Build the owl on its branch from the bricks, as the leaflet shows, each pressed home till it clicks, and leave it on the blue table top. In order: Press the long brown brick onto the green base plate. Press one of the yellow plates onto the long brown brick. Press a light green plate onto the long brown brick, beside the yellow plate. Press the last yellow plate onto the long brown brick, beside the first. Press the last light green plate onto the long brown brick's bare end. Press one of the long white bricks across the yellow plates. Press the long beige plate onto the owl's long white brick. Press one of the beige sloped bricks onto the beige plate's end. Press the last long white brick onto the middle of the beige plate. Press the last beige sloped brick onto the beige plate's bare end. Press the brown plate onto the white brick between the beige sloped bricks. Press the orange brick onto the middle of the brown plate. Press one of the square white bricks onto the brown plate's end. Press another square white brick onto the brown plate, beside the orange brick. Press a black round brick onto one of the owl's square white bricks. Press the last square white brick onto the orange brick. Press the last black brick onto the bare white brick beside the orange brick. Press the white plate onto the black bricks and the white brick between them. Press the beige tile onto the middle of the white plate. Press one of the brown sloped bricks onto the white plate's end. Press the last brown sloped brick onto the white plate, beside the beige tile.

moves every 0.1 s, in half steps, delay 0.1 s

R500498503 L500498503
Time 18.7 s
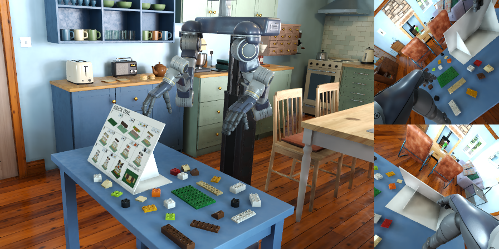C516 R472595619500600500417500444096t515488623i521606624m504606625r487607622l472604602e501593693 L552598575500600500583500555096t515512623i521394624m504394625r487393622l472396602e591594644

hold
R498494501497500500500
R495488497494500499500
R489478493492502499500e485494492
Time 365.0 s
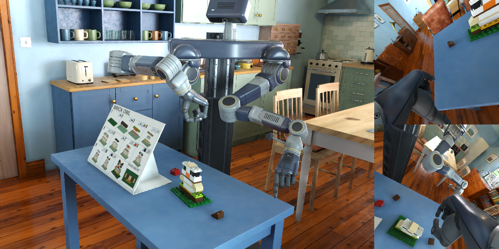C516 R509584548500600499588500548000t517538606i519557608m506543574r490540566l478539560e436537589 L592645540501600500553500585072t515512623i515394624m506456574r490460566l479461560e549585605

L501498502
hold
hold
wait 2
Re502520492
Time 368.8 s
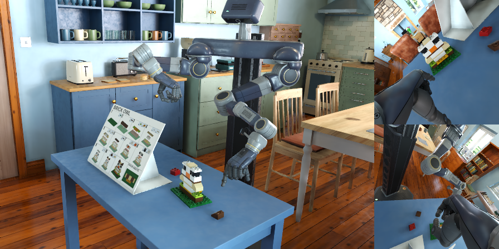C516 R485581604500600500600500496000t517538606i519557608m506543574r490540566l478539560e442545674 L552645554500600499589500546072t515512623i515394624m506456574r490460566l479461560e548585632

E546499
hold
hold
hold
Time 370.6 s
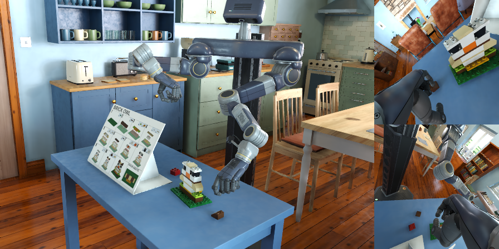C516 R485581604500600500600500496000t517538606i519557608m506543574r490540566l478539560e442545674 L539646526500600500580500560029t516483607i516422609m506456574r490460566l479461560e551579612

L478508451498490501500t501493498i501505498m500500499r500500499l500500499
L482506464498494501500t500501500i499499500m500500501r500500501l500500501
L489506477498496501500
L496504487
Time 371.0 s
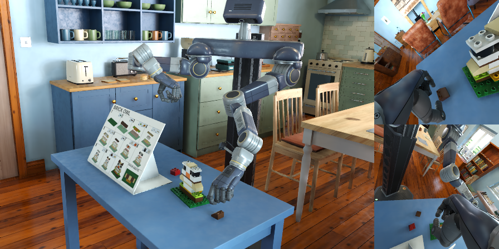C516 R485581604500600500600500496000t517538606i519557608m506543574r490540566l478539560e442545674 L533648514500600500576500565022t516478606i517427607m506456574r490460566l478461559e554578603

L499502494500498500500
hold
L503500501
Lm500500499
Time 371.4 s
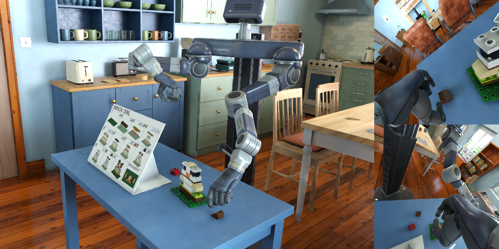C516 R485581604500600500600500497000t517538606i519557608m506543574r490540566l478539560e442545674 L532649512500600500575500567026t516481606i516425607m506456575r490460567l478461560e556578601

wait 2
L502514504
L502530504
L504538503
L503534501
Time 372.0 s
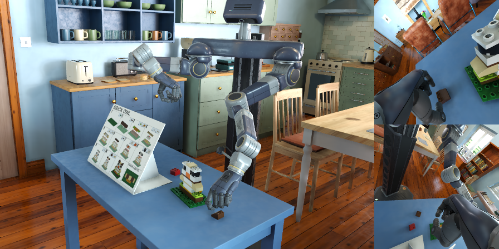C516 R485581604500600500600500496000t517538606i519557608m506543574r490540566l478539560e442545674 L532653512500600500575500566026t516481606i516425607m506456574r490460567l478461560e557580601

L501524502
L502516504
L503508501498498501500
L503502501
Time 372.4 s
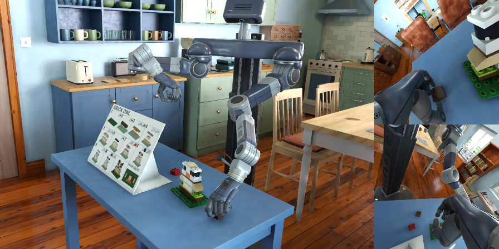C516 R485581604500600500600500496000t517538606i519557608m506543574r490540566l478539560e442545674 L532659512500600500575500567026t516481606i516425607m506456574r490460567l478461560e559583600

hold
hold
Lt501497500i501504500
Lt501489500i501511500
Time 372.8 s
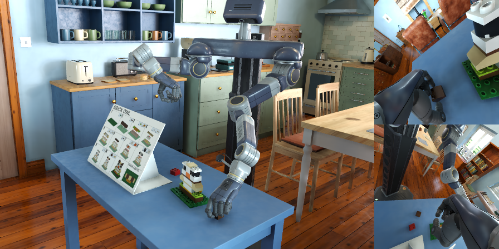C516 R485581604500600500600500497000t517538606i519557608m506543574r490540566l478539560e442545674 L532659512500600500574500567026t516481606i516425607m506456574r490460567l478461560e559583600

Lt501489500i501511500
Li501511500
Lt500502499i501503498r500500499l501500499
Lt500493496i502510494m500500497r500500497l501500497
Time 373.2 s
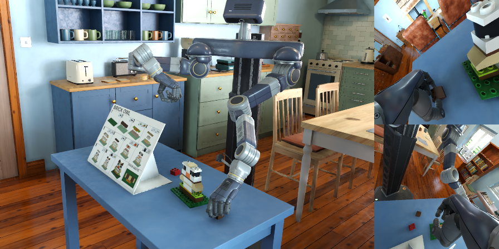C516 R485581604500600500600500496000t517538606i519557608m506543574r490540566l478539560e442545674 L532659512500600500574500567016t517475607i517433609m506456574r490460566l478461560e559583600

Lt501484493i503516490
Lt502481493i503517491m500500497r500500497l501500497
L501496502t502478491i504521490m500500497r500500497l501500497
L500480504500502500500t502478490i504521489m500500497r500500497
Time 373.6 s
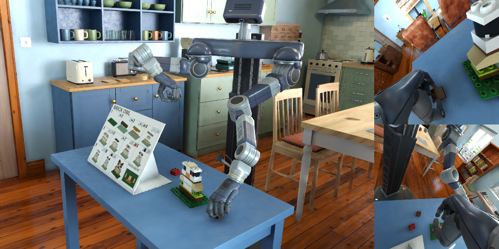C516 R485581604500600500600500496000t517538606i519557608m506543574r490540566l478539560e442545674 L532659512500600500574500567016t517475607i517433607m506456570r490460563l479461556e559583600

L496458511m500500497r500500497l500500498e481478511
L488438521498506501500i503521488m500500497r500500497l500500498e470470521
L479428535500510500500
L474422542500512500500m500500497r500499498l500499498
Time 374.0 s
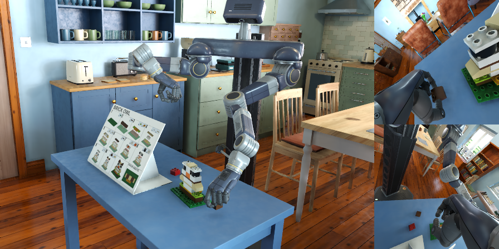C516 R485581604500600500600500497000t517538606i519557608m506543574r490540566l478539560e442545674 L530649515499600499576501564016t517475607i518433608m506456566r490460559l479461553e555579604

L473418545500512500500
L472418547502512499500e471464536
L468422549502512499500m500499498r499499499l500499499e473458536
L466426553502512499500
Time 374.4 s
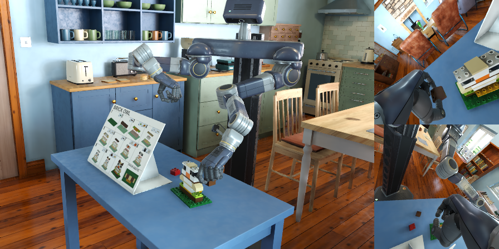C516 R485581604500600500600500497000t517538606i519557608m506543574r490540566l478539560e442545674 L523632525500600499582501557016t518475607i517434608m506456564r491459558l479460552e548573613

L467430554502512499500
L467448552500510500500r500499499l500499499
L469470546501508502500
L480498532503506501500
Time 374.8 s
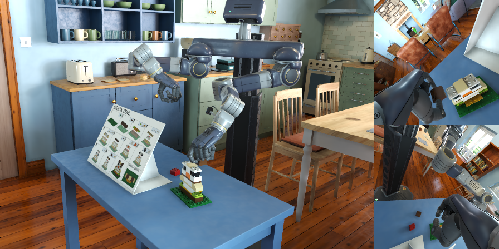C516 R485581604500600500600500497000t517538606i519557608m506543574r490540566l478539560e442545674 L515619537500600499586501551016t518475607i517434608m506455562r490458556l478458551e543566623

L492518515502506499500
L499522507
L501512502
hold
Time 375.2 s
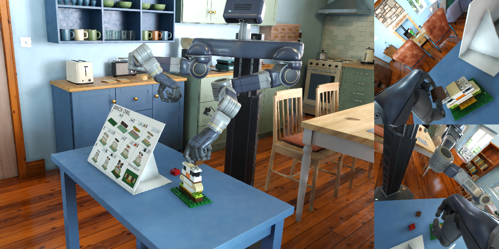C516 R485581604500600500600500497000t517538606i519557608m506543574r490540566l478539560e442545674 L513622540500600500588500548016t518475607i517434608m506455562r490458556l478458551e543568626

hold
hold
hold
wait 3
L502510504500502500500e500498496
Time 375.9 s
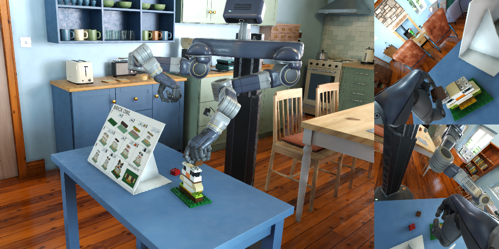C516 R485581604500600500600500496000t517538606i519557608m506543574r490540566l478539560e442545674 L513622540500600500588500548016t518475607i517434608m506455562r490458556l478458551e543568626

L502520504501506502500
L501518502
L501510502
L502506504
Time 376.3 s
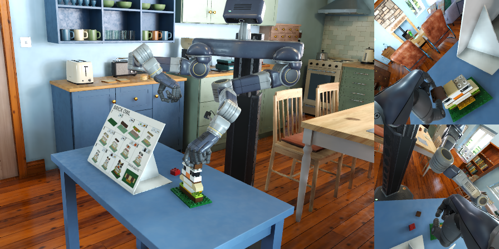C516 R485581604500600500600500496000t517538606i519557608m506543574r490540566l478539560e442545674 L513626540499600501589500545016t518475607i517434608m506455562r490458556l478458551e543569625

L502504504
hold
hold
L503502501
hold
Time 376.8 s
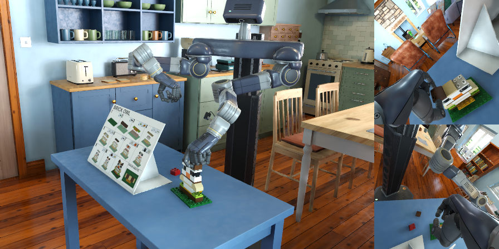C516 R485581604500600500600500497000t517538606i519557608m506543574r490540566l478539560e442545674 L513626540499600501589500545016t518475607i517434608m506455562r490458556l478458551e543569625

hold
L503506501
L503510501
L502516504
L502522504
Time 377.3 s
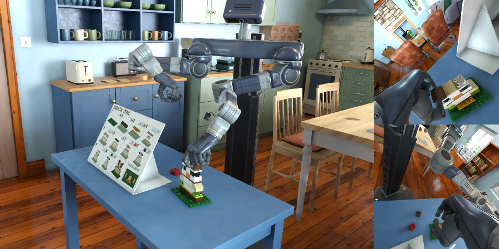C516 R485581604500600500600500497000t517538606i519557608m506543574r490540566l478539560e442545674 L513627540499600500589501545016t518475607i517433608m506455562r490458556l478458551e543569625

L501522502
L503524501
hold
hold
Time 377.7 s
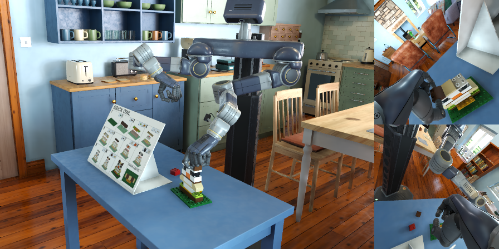C516 R485581604500600500600500497000t517538606i519557608m506543574r490540566l478539560e442545674 L513628540499600500589501546016t518475606i517433608m506455562r490458556l478458551e544570625

L504508503
L502498504
L501496502
hold
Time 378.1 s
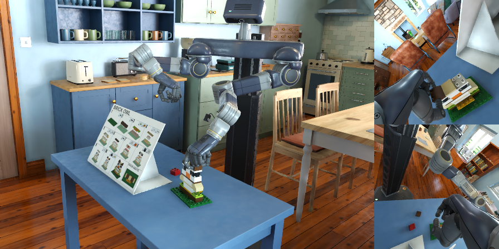C516 R485581604500600500600500496000t517538606i519557608m506543574r490540566l478539560e442545673 L513628540499600501589500545016t518475607i517433608m506455562r490458556l478458551e544570625

L504496503
R504498503
hold
hold
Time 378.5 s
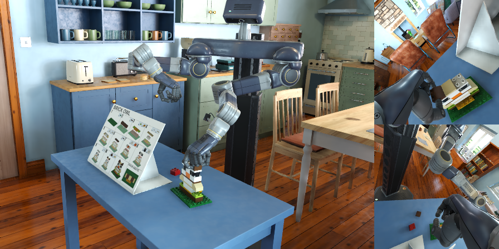C516 R485581604500600500600500496000t517538606i519557608m506543574r490540566l478539560e442545674 L513628541499600501589500545016t518475607i517433608m506455562r490458556l478458551e544570625

R512510501500508500500t500491500i499508500 Lt500489496i502512495
R521524501500516500500t499484501i498517500 Lt500500499i500501500
R525538501500522500500t499483501i498517500 Lt500502500i500499500
R529552499498528501500t499489500e500520522 Lt500503500i500497500
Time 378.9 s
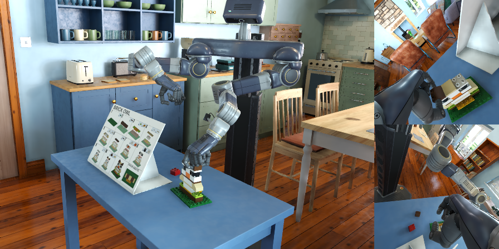C516 R487585604500600500599500488015t517526607i517569608m506543574r490540566l478539560e442546675 L513628540499600501589500545017t518476607i517433608m506455562r490458556l478458551e544570625

R530560498498532501500e500520527 Lt500504501i500496500
R530562498500534500500e501522524 L504496503t499506500i499492499m500501503r500501502l500501501e501504497
R530562498500534500500e502522521 L504480503t499504499i499494499m500501507r500503503l501502505e496484500
R530564497498534501500e503522519 L507464501m500502507r500501506l500501504
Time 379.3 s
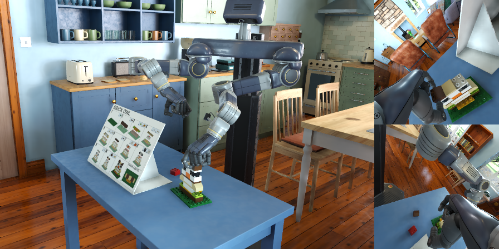C516 R493598603500600501594500465026t516519607i516575608m506543574r490540566l478539560e442551680 L513627541499600501589500545026t517482607i517426608m506456564r490459557l478459551e544571625

R530564497498536501500e502518517 L531460491m500500506r500500504l501502504
R530564498498536501500e503516510 L559466480t499499500m500500505r500500503l500501504
R530564498500534500500e500510504 L577474471500500500500r500500502l501501504
R530564497500534500500 L584480468r500500502l500500502
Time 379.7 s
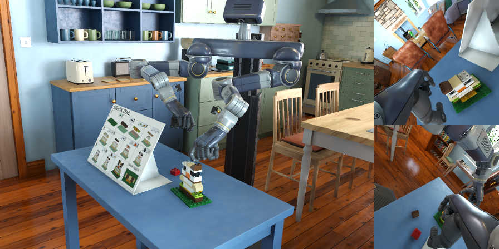C516 R499613602500600500581500441026t516519607i516575608m506543574r490540566l478539560e442554684 L521619538499600500589501545027t516482606i516424608m506457573r490460563l478461557e543566623

R530564497498534501500 L586486467r500500502l500500502
R530564498498534501500 L585488469r500500502l500500501e515496453
R529564499498534501500 L576492474499500498500m500500501r500500502e516494454
R529564499498534501500 L563496478e515498462
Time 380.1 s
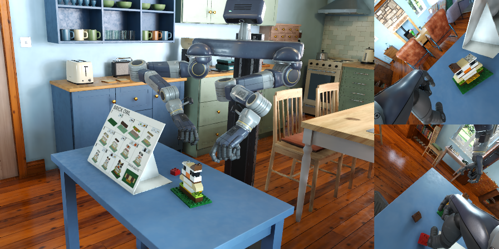C516 R505627601500600501563501422026t516519607i516575608m506543574r490540566l478539560e442557681 L539616530499600500589501546026t516481607i516424608m506457574r490460565l478461560e545565614

R529564499500534500500 L546500484
R527562496500534500500 L529502490
R522556496498532501500 L514500497
R519548497498526501500
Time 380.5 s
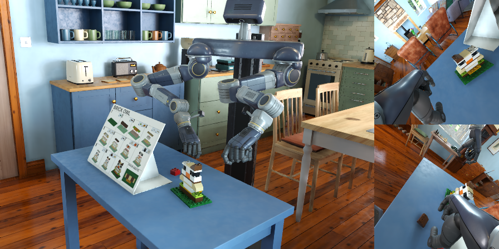C516 R511641601501600501541500409026t516519607i516575608m506543574r490540566l478539560e446575681 L548616527500600500589500545026t516481607i516424608m506457574r490460566l478461560e548565608

R513534500499520503500
R509524500499514503500
R506514499
R504508500500504500500
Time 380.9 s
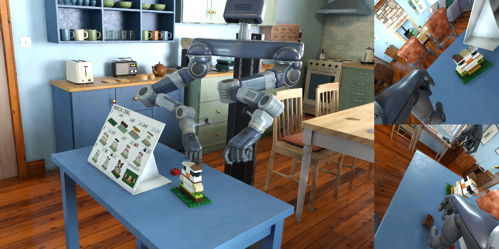C516 R514649600500600500529500404026t516519607i516575608m506543574r490540566l478539560e454590684 L548616527500600500589500545026t516481607i516424608m506457574r490460566l478461560e548565607

hold
hold
hold
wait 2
R500514500
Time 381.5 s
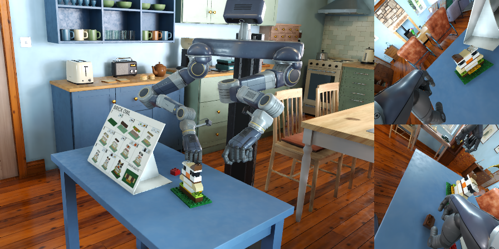C516 R514649600500600500527500404026t516519607i516575608m506543574r490540566l478539560e455591684 L548616527500600500589500545026t516481607i516424608m506457574r490460566l478461560e548565607

R500530500501498502500
R500536500
R501534502
R501526502
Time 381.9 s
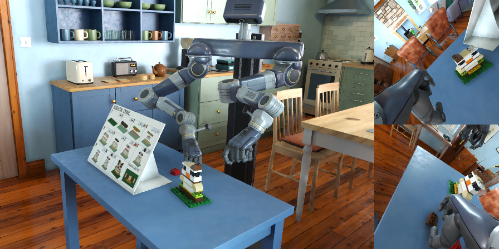C516 R514656600500600501528501404026t516519607i516575608m506543574r490540566l478539560e456593684 L548616527500600500589500545026t516481607i516424608m506457574r490460566l478461560e548565607

R501516502
R503508501
hold
R503500501
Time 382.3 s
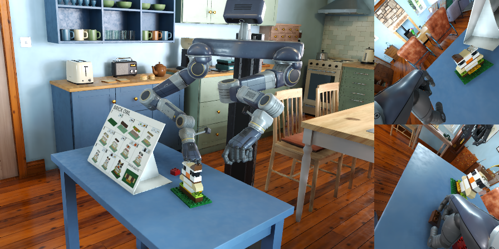C516 R514659600500600500528500404026t516519607i516575608m506543574r490540566l478539560e457594685 L548616527500600500589500545026t516481607i516424608m506457574r490460566l478461560e548565607

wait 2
Rt501504500i501496500
Rt501512500i501488500
Ri501488500
Ri501489500
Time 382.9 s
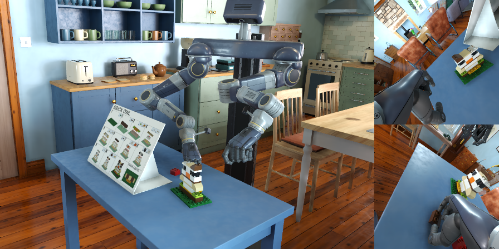C516 R514659600500600500528500404015t517525607i517568608m506543574r490540566l478539560e457594685 L548616527500600500589500545026t516481607i516424608m506457574r490460566l478461560e548565607

Rt500498498i501496497
Rt500507496i502488493m500500497r500500497l501501498
Rt502516492i504483489
Rt502520492i504483490m500500497r500500497l501500497
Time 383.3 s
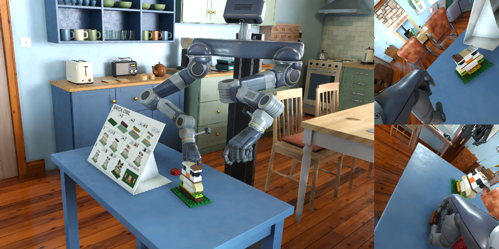C516 R514659600500600500528501404016t517524607i517566607m506543572r490540564l479540558e457594685 L548616527500600500589500545026t516481607i516424608m506457574r490460566l478461560e548565607

R503496501t502522490i504479489m500500497r500500497l500500498
R505484497500496500500i501478488m500500497l500500498
R510472493501488502500m500500497r500500497l500500498
R520470486501478502500m500500497l501501498
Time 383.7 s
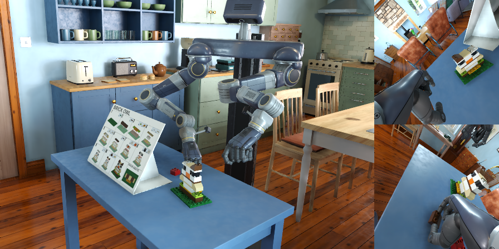C516 R514657600500600500530501405015t518525607i517566608m506543568r490540561l479540555e456594684 L548616527500600500589500545026t516481607i516424608m506457574r490460566l478461560e548565607

R527472478500470500500m500500497r500501497l500501498
R529472472500466500500
R530472470500462500500m500501497r500501498l500500498
R528472466500462500500
